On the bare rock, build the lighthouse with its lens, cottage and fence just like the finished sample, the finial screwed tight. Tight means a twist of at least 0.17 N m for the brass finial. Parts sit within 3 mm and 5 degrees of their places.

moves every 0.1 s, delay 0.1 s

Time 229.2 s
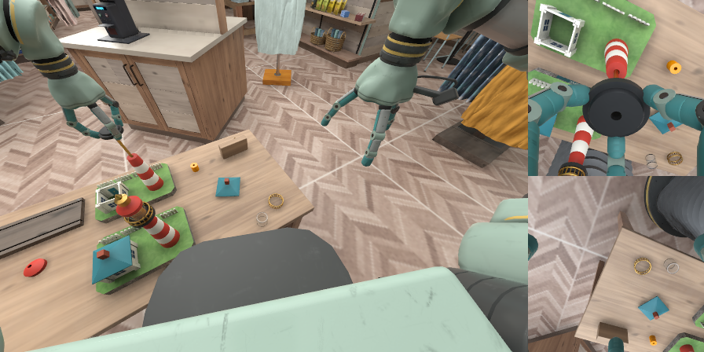C552 R553565335500600500408500461142t500418647i571541647m429541647e615528310 L391578355499600500511500599051t500535646i529483646m471484646e376530286

L500511499
L500514498
L500520498
L500526498
L500531499
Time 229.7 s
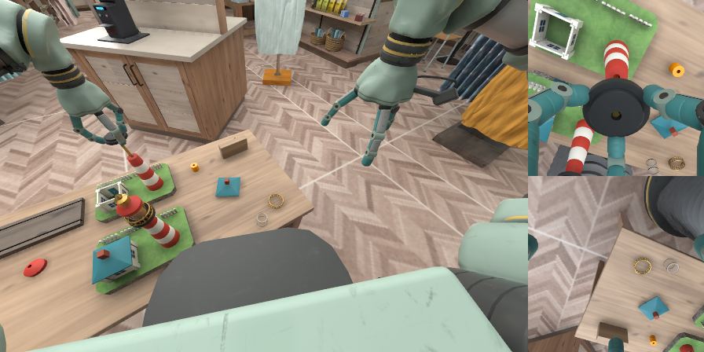C552 R553565335500600500408500461142t500418647i571541647m429541647e615528310 L391584355499600500511500599051t500535646i529483646m471484646e375533286

L500534499
L500534499500500500500
L500532499
L500526499
L500519499
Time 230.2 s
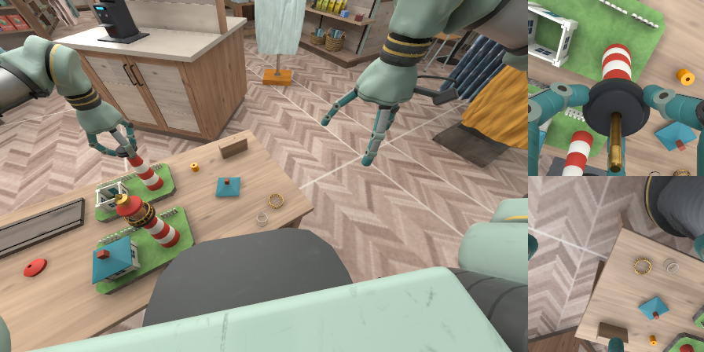C552 R553565335500600500408500461142t500418647i571541647m429541647e615528310 L391597355499600500511500599051t500534646i529483646m471484646e373540286

hold
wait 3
L501499499
hold
Lt500491498i489507496m511506496
Lt500497499i496502499m504502499
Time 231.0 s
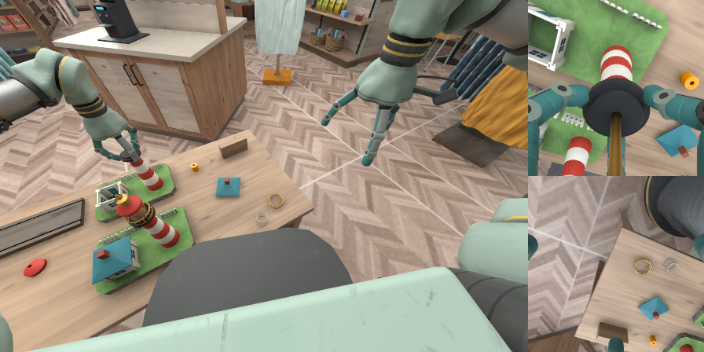C552 R553565335500600500408500461142t500418647i571541647m429541647e615528310 L391601355499600500511500599051t500534646i529483646m471484646e373543286

Lt500501500i501500500m499500500
Lt500502500i502499500m498499500
Lt500503500i502498500m497499500
Lt500504500i503498500m496498500
Lt500505500i504498500m495497500
Lt500503501
Li503499501m497498501
hold
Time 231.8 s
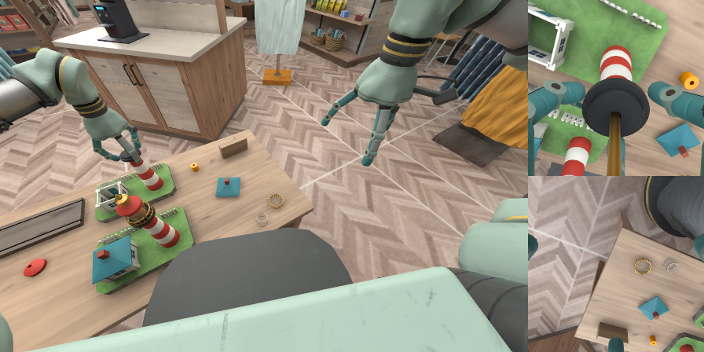C552 R553565335500600500408500461142t500418647i571541647m429541647e615528310 L391601355499600500511500599064t500541646i535480646m465480646e373543286

L500498499
L500491499t500501500
L500483499
L500470499
L500459498
L502446497
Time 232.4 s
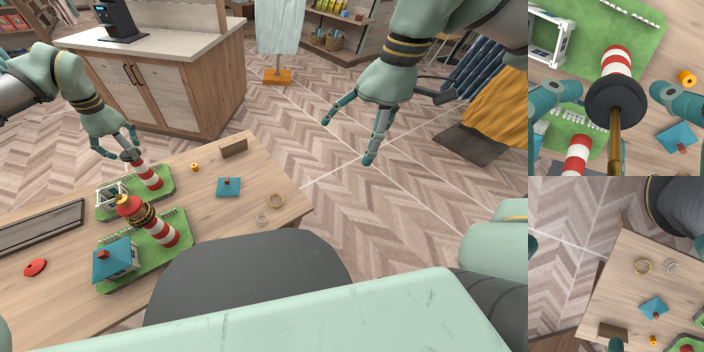C552 R553565335500600500408500461142t500418647i571541647m429541647e615528310 L391597355499600500511500599068t500542647i537479647m463479647e373541286

L505438495
L518440486
L533448476
L547461465
L554470459
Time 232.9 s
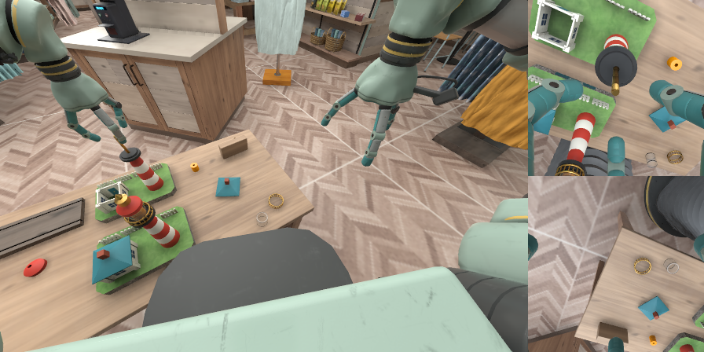C552 R553565335500600500408500461142t500418647i571541647m429541647e615528310 L393579353499600500511500599068t500542647i537479647m463479647e375529285

L557477457
L557481457e502496501
L553486460
L547489464
L537492471
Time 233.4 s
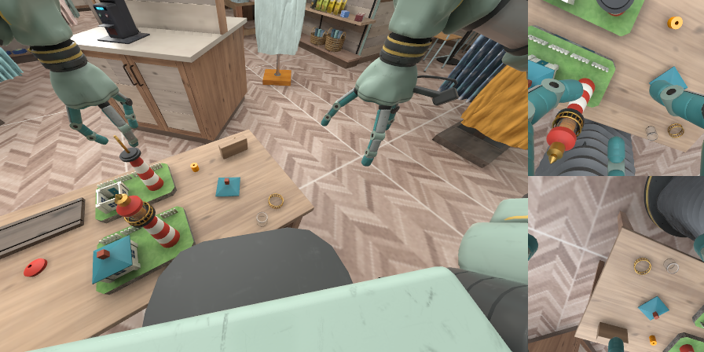C552 R553565335500600500408500461142t500418647i571541647m429541647e615528310 L416568337499600501511500599068t500542647i537479647m463479647e374525283

L528494478
L518496486
hold
hold
hold
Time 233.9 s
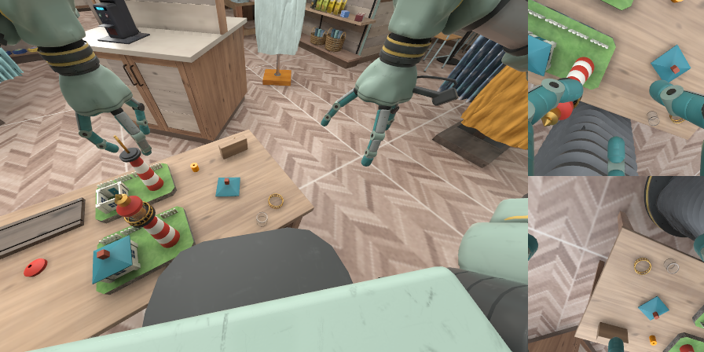C552 R553565335500600500408500461142t500418647i571541647m429541647e614528310 L426566329499600500511500599068t500542647i537479647m463479647e376525285

L500499498
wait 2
B500504506
B500511517
B499519531
B499526544
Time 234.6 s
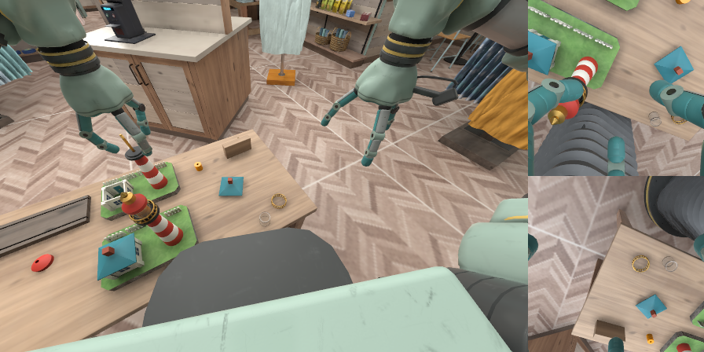C552 R552565335500600500408500461142t500418647i571541647m429541647e613528310 L426565329499600500511500599068t500542647i537479647m463479647e374525284

B498533555
B497539564
L500499498500500500500 B496544572
B496547578
L500498498 B496550582
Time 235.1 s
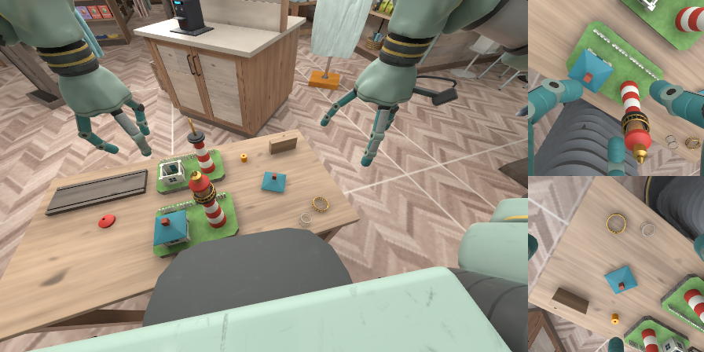C552 R549564331500600500409500459142t500418647i571541647m429541647e615527305 L423565322499600500508500600068t500542647i537479647m463479647e377524280

B496550583
B496550582
B496547578
B497544573
B497539565
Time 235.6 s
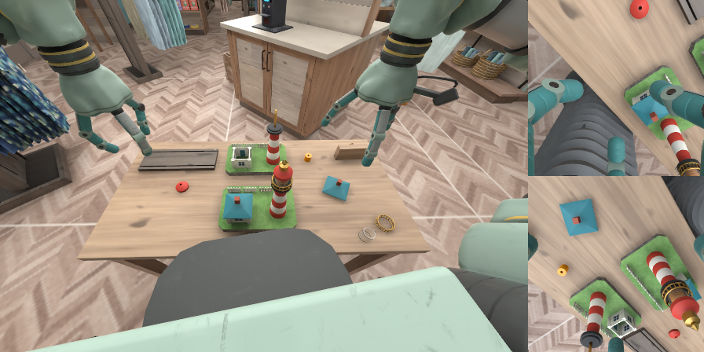C551 R548561330501600500409500459142t500418647i571541647m429541647e615524303 L422562322499600500509500600068t500542647i537479647m463479647e376522280

B498534556
B498527545
B499520533
B500512519
hold
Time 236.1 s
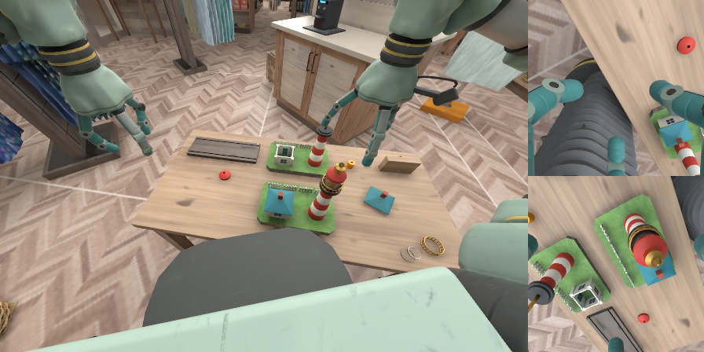C552 R554566331501600500408501461142t500418647i571541647m429541647e616529306 L428567326500600500511500599068t500542647i537479647m463479647e378526282

hold
hold
hold
hold
hold
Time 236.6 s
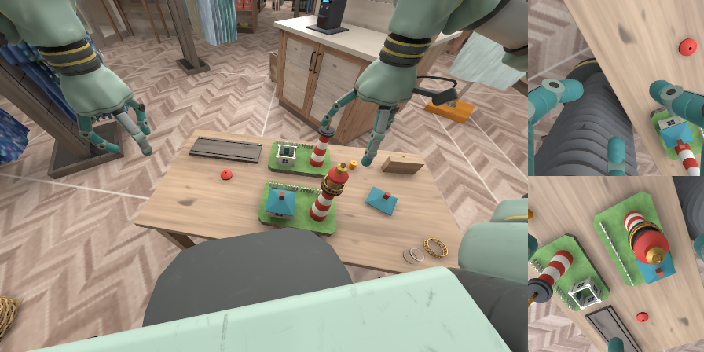C552 R553566331500600500408500461142t500418647i571541647m429541647e614529306 L427567326499600500511500599068t500542647i537479647m463479647e376526282

hold
hold
hold
R506504499500499500500t500507500i494497500m506497500
R512510499500497500500t500512500i490494500m510494500
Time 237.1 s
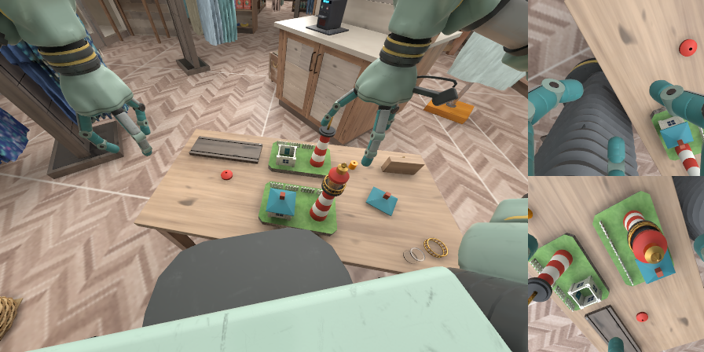C552 R553566332500600500408500461142t500418647i571541647m429541647e615529306 L427567326499600500511500599068t500542647i537479647m463479647e376526282

R522519500500495500500t500511500i490494500m510494500
R530527501500492500500t500509499i491495499m509495499
R538535502500491500500t500506500i491495500m509495500
R544541502500490500500t500505500i490494500m510494500
R549545502500489500500t500505500i490494500m510494500
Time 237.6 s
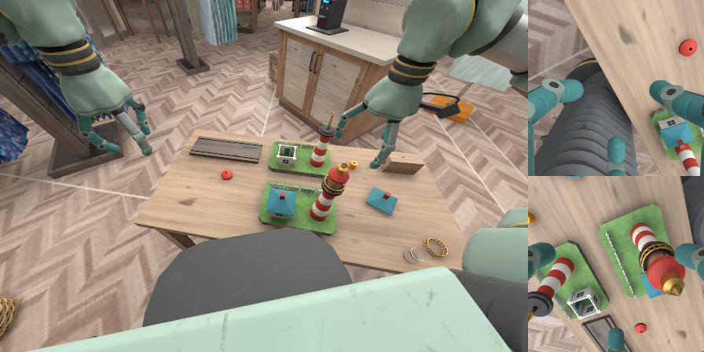C552 R563575332500600500411500454113t500434647i555532647m445532647e621534301 L427567326499600500511500599068t500542647i537479647m463479647e376526282

R551547502500489500500t500507500i490494500m510494500
R551549502501489500500t500508500i490494500m510494500
R551549502501489500500t500508500i490494500m510494500
R551550502501489500500t500508500i490494500m510494500
R551550502500489499500t500509500i490494500m510494500
